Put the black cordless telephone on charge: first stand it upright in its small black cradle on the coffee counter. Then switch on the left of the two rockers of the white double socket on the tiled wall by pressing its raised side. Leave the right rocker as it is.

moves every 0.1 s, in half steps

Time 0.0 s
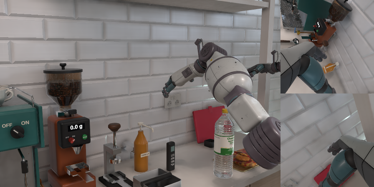C509 R674545710414548513513495599119t521486652i530630654m506630655e799601690 L547544577499552585588461525119t521513652i530370654m506370654e596568443

hold
R492506496502498500500t500503501i500497501m500496500
R479516491506494500500t500507501i500493501m500493500
R463532484510490501500t500510501i500490501m500490500
R447542477514486503500t500511500i500490500m500489500
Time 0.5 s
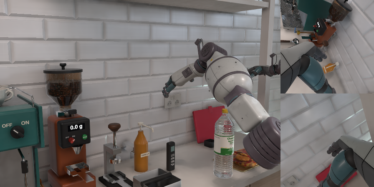C509 R669549707413547512508490599105t522495653i530620655m506621654e798604690 L547544577499552585588461525119t521513652i530370654m506370654e596568443

R432552472520482503500t500510500i500490500m500489500
R422556470526478503500t500510500i500490500m500489500e486546501
R418560468530474502500t500506500i500491500m500495500e486548499
R418556468530474504500t500506500i500497500m500495500e484548499
R422552468530474504500t500501500i500501500m500499500
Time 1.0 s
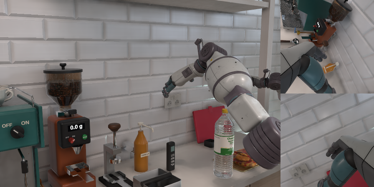C509 R649563699410544504488467593081t522507653i530608655m506609654e793615690 L547544577499552585588461525119t521513652i530370654m506370654e596568443

R424548468530476502500t500509500i500496500m500496500
R424546468530476502500t500501500i500499500m500498500
R426544468532476500500t500503500i500499500e472532498
R428540468532476500500t500498500i500500499m500499500e470522498
R430536468532476500500i500499500e470516500
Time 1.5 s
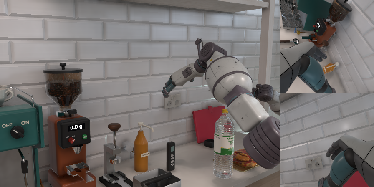C509 R629574690410544497469442576075t522510653i530606654m506607655e786624690 L547544577499552585588461525119t521513652i530370654m506370654e596567443

R430538466532478498500e464514500
R430536466532478498500e460508500
R430530464532478498500e462498502
R432532464532478496500e462488504
R432528462532478496500e460478504
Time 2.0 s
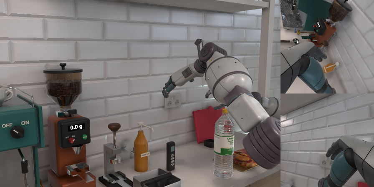C509 R611583681413548493455425548076t522510653i530606655m506606655e776624690 L547544577499552585588461525119t521513652i530370654m506370654e596568443

R432528460532478494500e458468504
R434526458532478494500e456456504
R433526456532480494500e456446504
R433524456532480492500e456432504
R433522454532480490500e450418501
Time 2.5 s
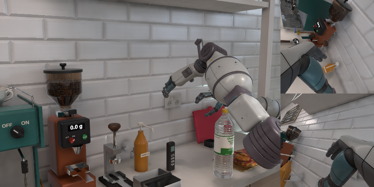C509 R594591669417555492444419516076t522510653i530606655m506606655e764613691 L547544577499552585588461525119t521513652i530370654m506370654e596567443

R435522452532480490500e448406497
R435518450532480490500e443392491
R435522448531478488500e439382483
R435518446531478488500e432368472
R437516443531480488500
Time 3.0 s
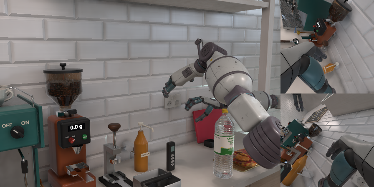C509 R577597656424564494437424482076t522510653i530606655m506606655e748586688 L547544577499552585588461525119t521513652i530370654m506370654e596567443

R439518441531480486500
R439522441529480484500
R437516439529480484500
R438518437529480484500
R440518437529480482500
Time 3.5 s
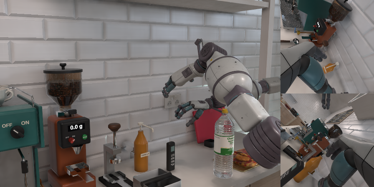C509 R562602641433574499435441452076t522510653i530606655m506606655e726553669 L547544577499552585588461525119t521513652i530370654m506370654e596567443

R440520437529478482500
R442518435529478482500e401436381
R447522439527480482500e410468399
R451524445523482483500e421490416
R458520456519484485500e432504436
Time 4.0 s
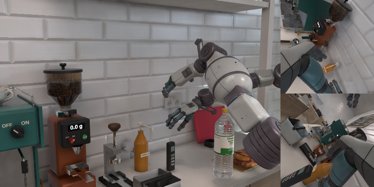C509 R549608626445583506439465429076t522510653i530606655m506606655e702539642 L547544576499552585588461525119t521513652i530370654m506370654e596567443

R468522464515486487500e445516453
R476520473512490491500e460520472
R483518481506494494500
R489512491502496498500
hold
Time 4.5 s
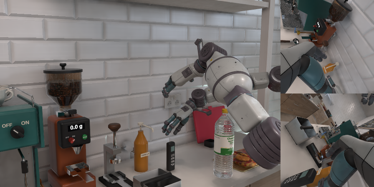C509 R544613621450586508443474422076t522510653i530606655m506606655e692543635 L547544576499552585588461525119t521513652i530370654m506370654e596568443

R500502500
hold
Ri500501500
R502508502t500504500i500497500m500496500e505506510
R508522504500502500500t500505500i500496500m500495500e509514526
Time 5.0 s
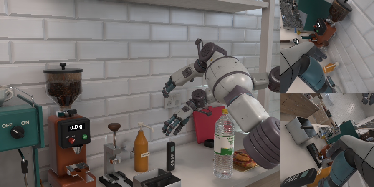C509 R544614621450586508443474422072t522511653i530605655m506604655e692543635 L547544576499552585588461525119t521513652i530370654m506370654e596568443

R508536506m500495500e510526536
R504546506500502502500t500501500i500500499m500499500e506534536
R500554506t500508500i500496500m500498500e498542532
R498556504t500501500i500499500m500499500e498546530
R496550502t500503500i500497500m500498500e493546526
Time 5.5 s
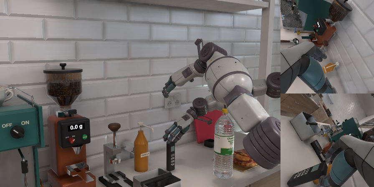C509 R545626622449586509442474423062t522517653i530600655m506601655e693552644 L547544577499552585588461525119t521513652i530370654m506370654e596568443

R498546504t500498500i500499500m500499500e497544526
R498536504i501500500e499538522
R500528504i500501500e497530516
R498518500m500501500e498516506
Re500506502
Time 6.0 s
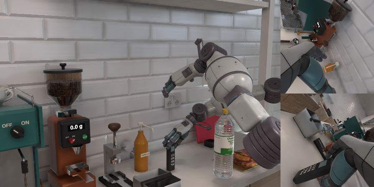C509 R544634623449585509442473423063t522516653i530600655m506600655e692561648 L547544577499552585588461525119t521513652i530370654m506370654e596567443

hold
hold
Rm500499500
Rt500504500i500496500m500496500
Rt500505500i500495500m500495500
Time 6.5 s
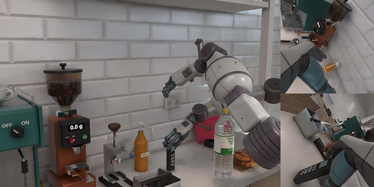C509 R544634623449585509442473423060t522518653i530599655m506598655e692561648 L547544577499552585588461525119t521513652i530370654m506370654e596568443

R500500500i500495500m500495500
Rt500504500i500495500m500495500
Rt500504500i500495500m500495500
Rt500504500i500495500m500495500
Rt500499500i501500500m500495500
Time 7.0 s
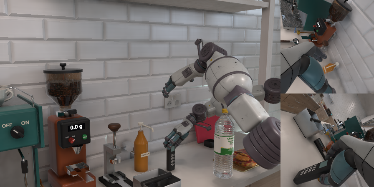C509 R544634623449585509442473423049t522522654i530592655m506591655e692561648 L547544577499552585588461525119t521513652i530370654m506370654e596568443

Rt500501500i500499500m500499500
Rt500507499i500496499m500499499
Rt500513498i500493499m500498499
Rt501514498i500492499m500496499
hold
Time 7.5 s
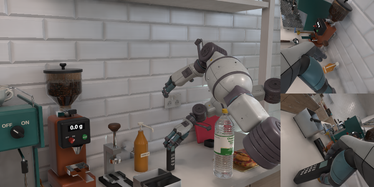C509 R544634623449586509442473423046t521524653i530591655m506591654e692561648 L547544577499552585588461525119t521513652i530370654m506370654e596568443

R502492500t501513498i499491499m500495499
R504478502e506498508
R513460509e521494519
R525446521e533486526
R542438540e552482539
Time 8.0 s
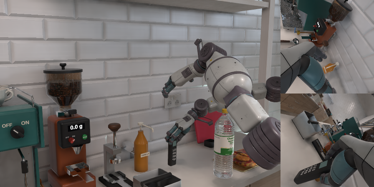C509 R548625625449585509442474423046t521524653i529591655m506590654e696559651 L547544577499552585588461525119t521513652i530370654m506370654e596568443

R559442555e567480548
R572454568
R576464574
R576476576500502498500
R576482578
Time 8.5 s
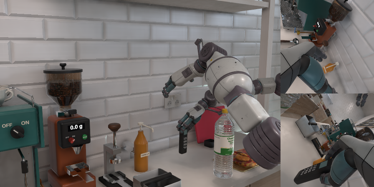C509 R566616643449585510441474423046t521524653i529591655m506590654e715554664 L547544577499552585588461525119t521513652i530370654m506370654e596568443

R577486580500504496500
R577490582500504496500
R575492584500504498500
R573496584500506498500
R573496584500506498500
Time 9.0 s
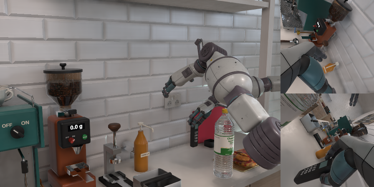C509 R586614664451586512438475426046t521524653i529591655m506590654e735552673 L547544577499552585588461525119t521513652i530370654m506370654e596568443

R571496584500506498500
R569500586500504498500
R569502586500504498500
R567502590500506498500
R565502591
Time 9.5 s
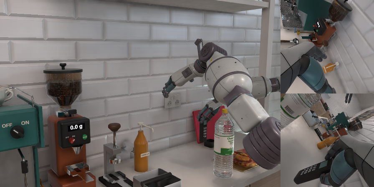C509 R604614687452587514434475429046t521524653i529591655m506590654e752555680 L547544577499552585588461525119t521513652i530370654m506370654e596568443

R563504591500504500500
R563506593500506500500
R559508591
R553508587500504502500
R544510578e525522511
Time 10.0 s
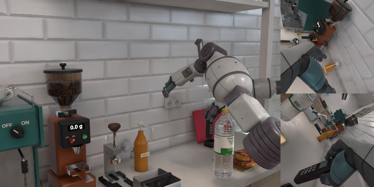C509 R619616710451586515432474431046t521524653i529590655m506590654e764562684 L547544577499552585588461525119t521513652i530370654m506370654e596568443

R536510568500504502500
R523510551
R516512537
R507510522
R503504510
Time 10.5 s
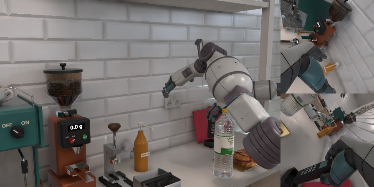C509 R624619721451586516432473432046t521524653i529590655m506590654e766567686 L547544577499552585588461525119t521513652i530370654m506370654e596568443

hold
hold
hold
hold
R498512496502494498500
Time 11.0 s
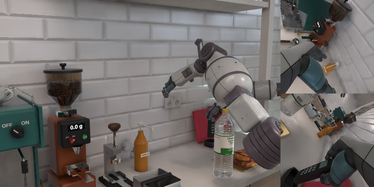C509 R624618721451586516432474432046t521524653i529590655m506590654e766567686 L547544577499552585588461525119t521513652i530370654m506370654e596568443

R496526494502490498500
R494536496502492498500
R496538500
R500538500
R502534500
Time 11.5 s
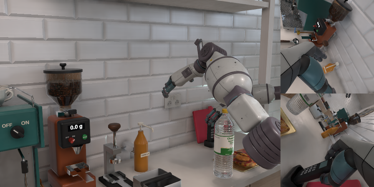C509 R623628720452586515435475428046t521524653i529590655m506590654e764571687 L547544577499552585588461525119t521513652i530370654m506370654e596568443

R502528500
R500520500
R500512500
hold
hold
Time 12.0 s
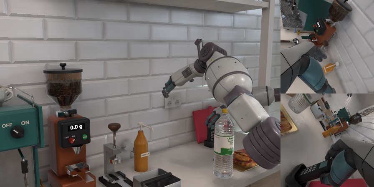C509 R623631720451586515435475428046t521524653i529591655m506590654e764574688 L547544577499552585588461525119t521513652i530370654m506370654e596568443

Rt500510499i500494499m500497500
R500504500t500503500i500498500m500499500
Rt500499500i500501500m500501500
R500506500
Rt501499500i500501500m500501500
